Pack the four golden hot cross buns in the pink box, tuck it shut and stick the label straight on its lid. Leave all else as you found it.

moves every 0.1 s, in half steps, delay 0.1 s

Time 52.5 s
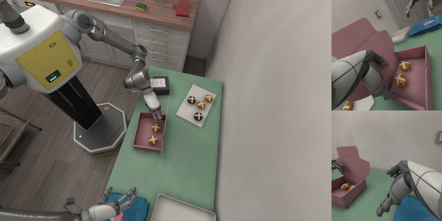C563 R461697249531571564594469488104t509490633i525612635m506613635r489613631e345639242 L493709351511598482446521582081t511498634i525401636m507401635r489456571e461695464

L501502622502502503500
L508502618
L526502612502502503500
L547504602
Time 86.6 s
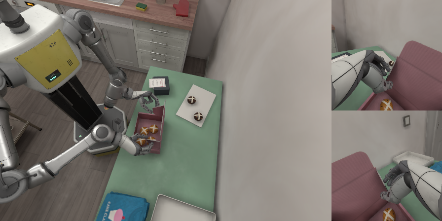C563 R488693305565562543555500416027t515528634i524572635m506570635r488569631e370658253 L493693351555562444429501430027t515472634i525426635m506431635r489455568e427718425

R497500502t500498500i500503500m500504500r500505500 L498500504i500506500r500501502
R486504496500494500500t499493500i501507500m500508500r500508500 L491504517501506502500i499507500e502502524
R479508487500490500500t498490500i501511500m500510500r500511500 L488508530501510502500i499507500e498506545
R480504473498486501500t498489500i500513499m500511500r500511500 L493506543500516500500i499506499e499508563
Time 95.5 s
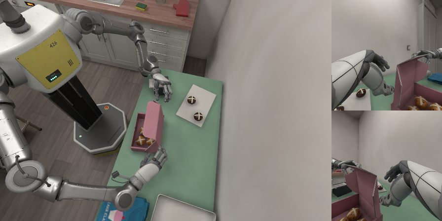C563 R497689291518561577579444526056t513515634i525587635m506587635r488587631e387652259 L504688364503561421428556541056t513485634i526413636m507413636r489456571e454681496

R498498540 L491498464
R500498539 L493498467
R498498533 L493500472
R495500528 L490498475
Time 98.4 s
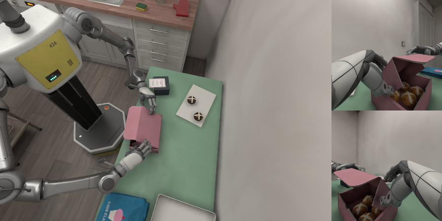C563 R477699301523565572582447522055t513515634i524585635m506587635r488587631e363657250 L483708355503560420427556540057t513485634i526412636m507412636r489456571e435703487

R449420523481530507500
R464446562481530507500
R486472596481530507500 Li500503500
R500490616482530506500 Lt500499500
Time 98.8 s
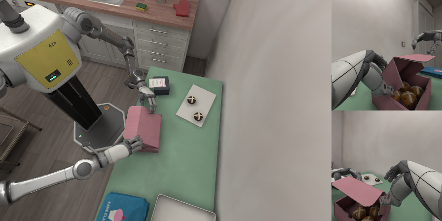C563 R468684305534575556588453509055t513515634i525586635m506587635r488587631e350644244 L483708356503560420427556540057t513486634i525413635m507413635r489456571e435703487

R507498621481530504500
R508508613482528506500e602514529
R504516599484524505500e604520537 Le512492500
R499534563489514502500
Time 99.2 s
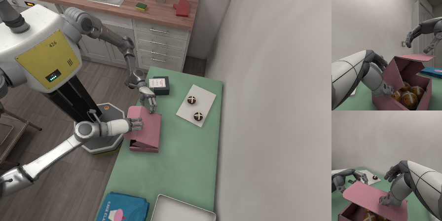C563 R470684328541583538590457496055t513515634i525586635m506587635r488587631e365645247 L483708356503560420427556539056t513485634i526413635m507413635r489456571e435703487

R494548526494506501500
R495554503t500499500
R499550498 Li500500501
R505546497e496534509 Li500499500
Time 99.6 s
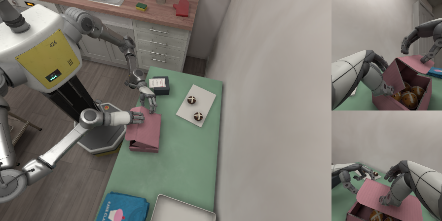C563 R469693337542585531590458492054t513516634i525586635m506587635r488587631e373653252 L483708356503560420427556539055t513485634i526415635m507413635r489456571e436702488

R509536499t500498500e501524509 Li500498500
R506520499e501514506 Li500499500
Re499506503
hold
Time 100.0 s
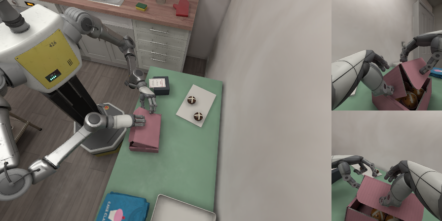C563 R471700336542585531590458492057t513514634i525586635m506587635r488587631e372658254 L483708356503560420427556539055t513485634i526413635m507413635r489456571e436702488

R498500501
Rt500501501
hold
L499500498
hold
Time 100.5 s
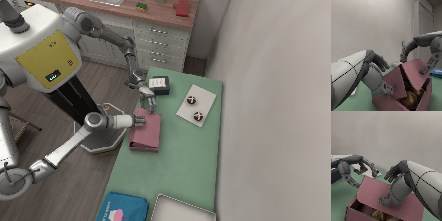C563 R471700336542585531590458492057t513514634i525586635m506587635r488587631e372658254 L483708356503560420427556539055t513485634i526414636m507413635r489456571e436702488

Rt500502500
hold
hold
L519496510506504506500t500502500i500498500m500498500
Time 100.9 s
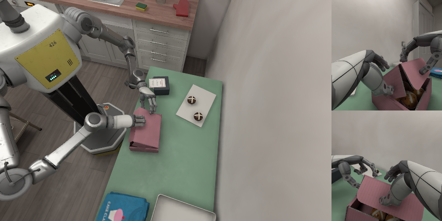C563 R471700336542585531590458492056t513515635i525586635m506587635r488587631e372658254 L483708355503560420427556540055t513485634i526414636m507413635r489456571e436702488

Rt500501499 L541496518510508513500t499506500i500494500m500494500
L558510517513510518500t499509500i500491500m500491500
L563528510515510522500t498510500i500490500m500490501
Rt500501500 L563542501515512522500
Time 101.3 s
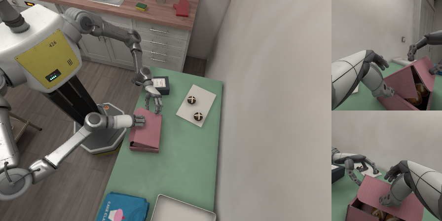C563 R471700336542585531590458492055t513515634i525586635m506587635r488587631e372659254 L492710358493565425425546547070t512492634i526406636m507406635r489456571e448691491

L557550495516512521500m500497500
L545554490515510519500t500501500
L533550490513508515500
L508540491508506509500
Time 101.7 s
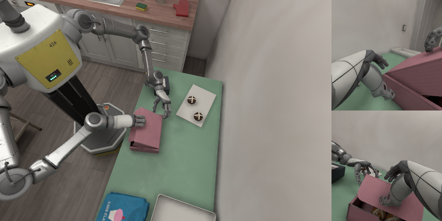C563 R471700336542585531590458492055t513516634i525586635m506587635r488587631e372659254 L503722357476570433423529557080t511497634i526401636m507401635r489456571e464678487

R500500500t500500501 L488528491505502504500
R509508499502496499500 L475522489
R520516498502494499500 L475516489
R524520498 L484510493
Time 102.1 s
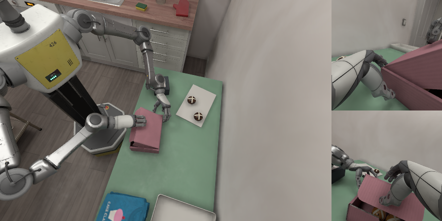C563 R472701336542585532591458493056t513515634i525586635m506587635r488587631e372659254 L501728355473571435423525559080t511497634i526400636m507401635r489456571e466678483

R524518498499498498500 Li500502500
R515512498t500501499 Li501504500
Li501505500
R500500500 Li501505501
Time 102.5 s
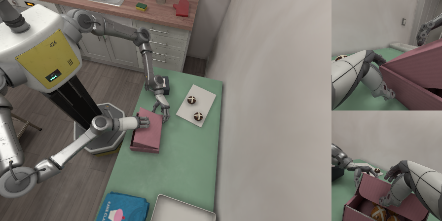C563 R476705336541585532591458495057t512513634i525586635m506587635r488587631e374661256 L500729355473571435423525559081t511497634i525398635m507401635r489456571e465680482

Rt501503500 Li500506501
R497500499
R495508499500502500500t501504500 Li500507501
R490518499500504500500
R488524500e491522505 Li501508501
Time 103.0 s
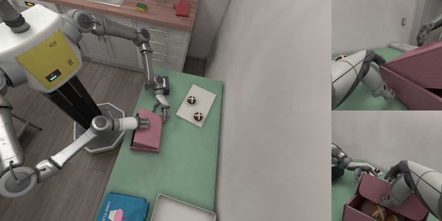C563 R476705336541585532591458494057t513514634i525586635m506587635r488587631e374662256 L500729355473571435423525559081t511497634i525399635m507401635r489456571e465680482

R487524501e490522506
R485524502t501503500e489520504
R485524502501502502500e492514502 Li500507500
R489516502502502515500t501505500m501498500r500498500 Li500507500
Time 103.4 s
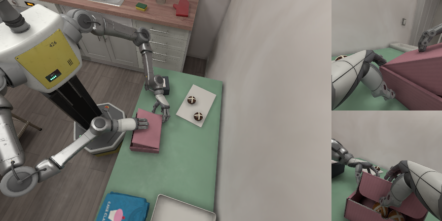C563 R474710336542585531590458493058t512513634i525586635m506588635r489589631e371666257 L500729355473571435423525559080t511497634i526401635m507401635r489456571e465680482

R496504500504500530500
R498500501504500539500t501506500r500497500
R498500501503500542500i500498500m500499500r500499500
R498504501502500540500t501510500i499496500m499499500 Li500506501
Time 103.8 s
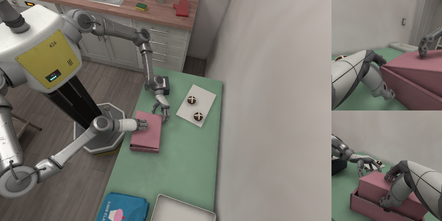C563 R472712336528590533596473492059t512512634i525586635m507588635r489589631e377656255 L500729355473571435423525559079t511497634i526402635m507401635r489456571e465680482

R498508501502498540500t501510500r500499500
R500510500503500542500t501511499i500496500m499497500e565402520
R504510500505500541500t501508499i500499500m500498500r500499501e568404530
R506510499503500533500t500504500i500502500m500498500 Li500504500
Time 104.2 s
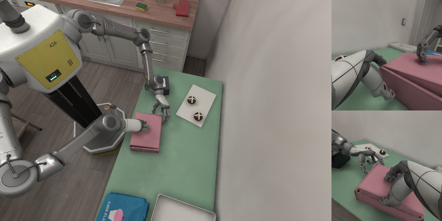C563 R471713336505594534600497492055t513514634i524583635m506588635r489592631e389639257 L500729355473571435423525559079t511497634i526402636m507401635r489456571e465680482

R504510500502500524500t499493500i500505500m500501500r499497500
R500508500501500513500r499497500 Li500501500
R497508499t499495500r499496500
Li500499500
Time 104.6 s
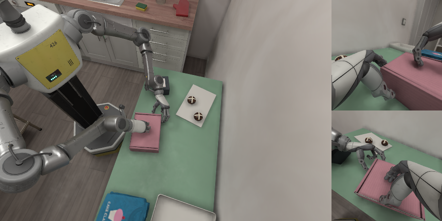C563 R472716336485592536598519492053t513516634i525586635m506586635r489588631e397627262 L500729355473571435423525559078t511497634i526405636m507401635r489456571e465680482

Rr499498501 Li500499500
Li500498500
Li500498500
R493502500t500499500i500502500m500502500r499500501 L498494501t500499500i500501500m500502500
R492480493507498496500t499495500i500506500m500505500r498505501 L501476509503492494500t501496500i500505500m500505500
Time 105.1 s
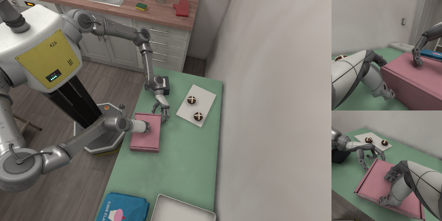C563 R472716336486592535598518492056t513515634i525586635m506587635r489587631e397627262 L500729355473571435423525559079t511497634i526403636m507401635r489456571e465680482

R490454483513494490500t499492500i500509500m500508500r498509501 L505456520507484489500t501492500i500508500m500508500
R487440457521490484500t498490500i500510500m500510500r500512500 L502438531509478483500t502490500i500510500m500510500
R485444430526488481500t498489500i500510500m500511500r501511499 L498432540511474480500t502489500i500510500m500511500
R480464405526486478500t498489500i500510500m500511500r501510499 L482444552513470479500t502490500i500505500m500505500e482482541
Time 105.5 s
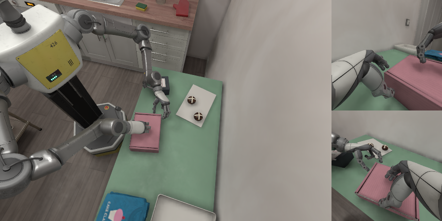C563 R471708332490590542599512498072t511507634i525595635m506595635r488596632e389625257 L501722359484576436420528553063t512490634i526411636m507410635r489456571e464677487

R479482392525486479500t498489500i500511500m500511500r501510500 L465462559513470479500t500497500i500505500m500505500e471494542
R480494389525488479500t499490499m500510500r500510500 L450478568513470479500t500497500m500504500e458510543
R483494394523490480500i500505500e488448500 L441486574513470479500t500499500m500501500e449520539
R484494417517492486500i500503499 L437490576512470477500t500493499i500504499m500503499r500500499e446526534
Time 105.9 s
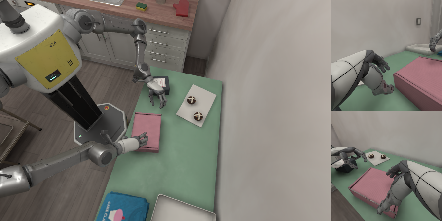C563 R468703312498582557600496508101t509492634i525609635m506609635r489610632e376617250 L496713372510582443415536538047t513482634i526419636m507418635r489456571e458675497

R488496443513494490500m500501500 L436492577512470477500t500499500i500500499m500501500r500501500e444530528
R493498472507496496500i500501500 L435496575513468479500t500499500i500499500r500500501e443536521
L436496574513468479500t500501500r500500501e440540516
L436494574515470478500e435542512
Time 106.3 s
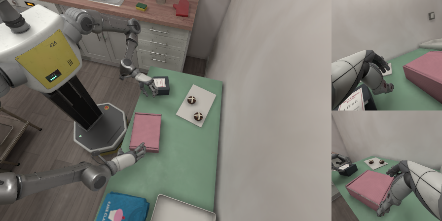C563 R466702298502576565598487512104t509490633i525613635m506612635r488613631e375612250 L485711388534583455415547522043t514479634i526420635m507419635r489457571e446680504

R497500502500500500500 L436496574516470479500e433542509
L440496572513470479500e433540504
L443502570513468479500e434542501
L454510561515468478500e439542494
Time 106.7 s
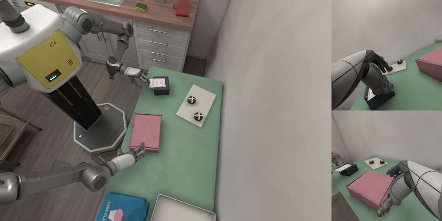C563 R466702298502576565598487512104t509490633i525612635m506612635r488613631e375612250 L473709404555579473420559509043t514479634i526420635m507419635r489457572e432688507

L472520551515468478500e447542484
L497538534514470480500e465542472
L520552518514472480500
L529550506512478484500e477544460
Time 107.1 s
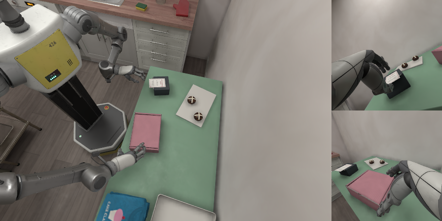C563 R466702298502576565598487512104t509490633i525612635m506612635r488613631e375612250 L468713416570571494429570498043t514479634i526420635m507419635r489457572e421696505

L524540502507484489500e468538468
L513522502e476522479
L503506501502496499500
hold
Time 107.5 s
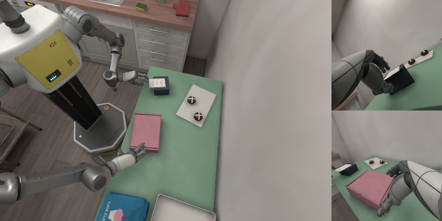C563 R466702298502576565598487512104t509490633i525612635m506612635r488613631e375612250 L473721417576564507436577494043t514479634i526420635m507419635r489457572e416703499

L498498501500500500500
hold
L498500501
L507500500t500497501i500504500m500504500
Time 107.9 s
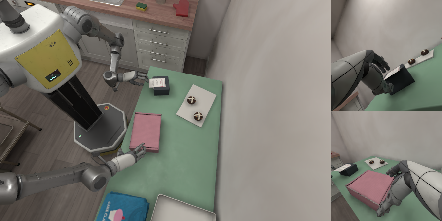C563 R466702298502576565598487512104t509490633i525612635m506612635r488613631e375612250 L473721417576564508436577494043t514479634i526420635m507419635r489457572e415703499

L524502502t501496501i500505500m500505500
L538502506t501496500i500505500m500505500
L543504507t501495500i500505500m500505500
L538502506t501495500i500505500m500505500
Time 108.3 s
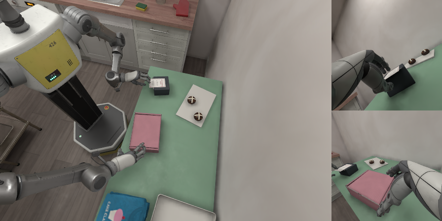C563 R466702298502576565598487512104t509490633i525612635m506612635r488613631e375612250 L478721418576564508436577494035t514475634i526424636m507424635r489457572e418702499

L533502504i500505500m500505500
L523500503499502498500t501496500i500506500m500505500
Lt501496500i500506500m500505500
L498498501t501495500i500506500m500505500
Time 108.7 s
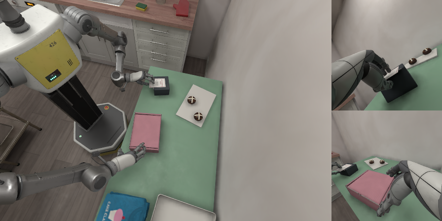C563 R466702298502576565598487512104t509490633i525612635m506612635r488613631e375612250 L486722418576564507436577494023t515470634i526431636m507430635r489457572e421701500

L494498501t501495500i500506500m500505500e506498499
L494498501t501495500i500506500m500505500
L494496501t501495500i500506500m500505500
L493494500t501495500i500506500m500505500
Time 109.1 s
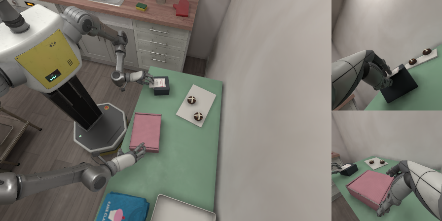C563 R466702298502576565598487512104t509490633i525612635m506612635r488613631e375612250 L485722419577564507436577494010t516464634i526438636m507437636r489457572e422700500

L493492500t501495500i499501499m500505500
L493490500t500499500i499502499
L494488501t500496498i499505498m500502498r500500499
L494488501t500492497i499507498m500504497r500500497
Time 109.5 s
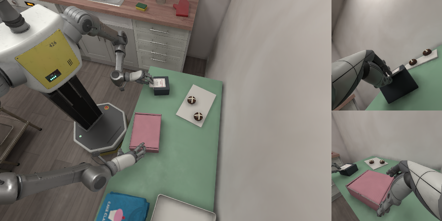C563 R466702298502576565598487512104t509490633i525612635m506612635r488613631e375612250 L484721418577564507436577494003t517460635i526441636m507441636r489457572e421700500

L496488500t500492497m500502498
L496488500t500494498m500502499r500500497
L496488500t500494498r500500497
Lt500494498r500500497
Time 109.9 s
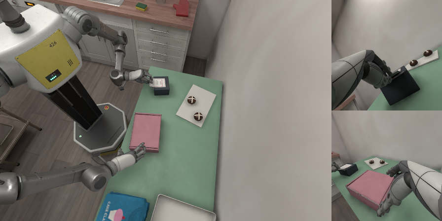C563 R466702298502576565598487512104t509490633i525612635m506612635r488613631e375612250 L484719419576564507436577494000t517458634i526443635m507443634r489457569e421700500

Lt499495499r500500497
L500498500t499495499r500499497
Lt499495499r500499497
Lt499495498i499505499m499503499r500499497
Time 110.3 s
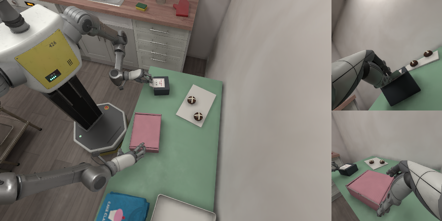C563 R466702298502576565598487512104t509490633i525612635m506612635r488613631e375612250 L484718418577564507436577494000t517457634i525444635m507443634r489456565e421700500

L488492500t499495498r500499497
L474476499t499494498
L460458498t499493498r500499499e495504499
L450440497500502500500t499493498r500499499e489508497
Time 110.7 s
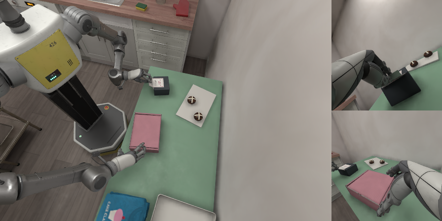C563 R466702298502576565598487512104t509490633i525612635m506612635r488613631e375612250 L481716418576564507436577494000t517458634i525445635m506443634r489455561e420700500

L446428490500504500500t499493498e463522489
L446422483500504500500t499493498e453534474
R498498501 L456430463500504500500t499493498e451552443
L475444433502504499500t499493498e476566407
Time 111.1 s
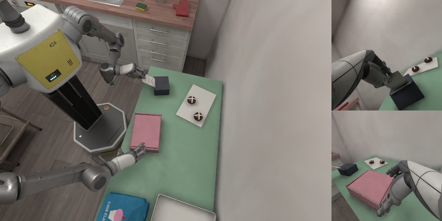C563 R466702298502576565598487512104t509490633i525612635m506612635r488613631e375612250 L471702416576565505436576495000t517458634i526445636m506443634r489454560e414704498

L495464408501504497500t499493497e509564379
L511482392499506498500t499493497e531552374
L521494389t499493498e537538377
L522496390500506500500t498493498e538526381
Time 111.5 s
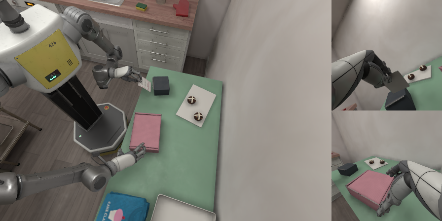C563 R466702298502576565598487512104t509490633i525612635m506612635r488613631e375612250 L469694398577564504436577497000t517458634i526445636m506443635r489454560e413717475

L522496390t498493498e535516385
L522498390498506501500t498493498m500502500e532508391
L523498387498506501500t498493498e531502394
L523498387498506501500t498493498i499505498e534494399
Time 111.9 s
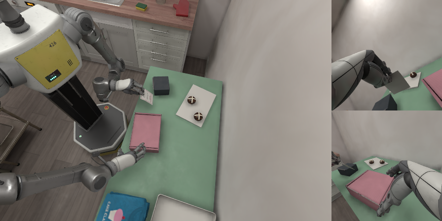C563 R466702298502576565598487512104t509490633i525612635m506612635r488613631e375612250 L474693375577564502436577499000t517458634i526445636m506443635r489454560e421721451

L524498389500506500500t498493498m500503499e543484403
L524498389500506500500t498493497e538480406
L523500392498506501500t498492497e527478411
L521502396498506501500t498492498e518478416
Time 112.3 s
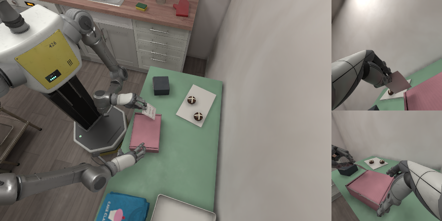C563 R466702298502576565598487512104t509490633i525612635m506612635r488613631e375612250 L480693350577564500436577502000t517458634i526446635m506443636r489454560e428718430

L509512412t498492498e508482433
L492530438498504501500t498492498e494492457
L479544468t498492497
L472548491t498493497
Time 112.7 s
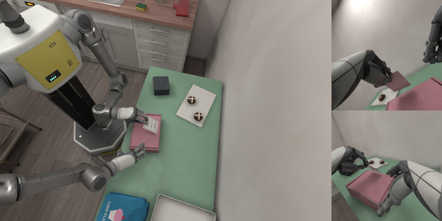C563 R466702298502576565598487512104t509490633i525612635m506612635r488613631e375612250 L481696331576564498436577503000t517458634i526446635m506443636r489454560e429715415

L470546504t498493497
L471542505t497493497
L477538504t497492498
L480532502t497492498
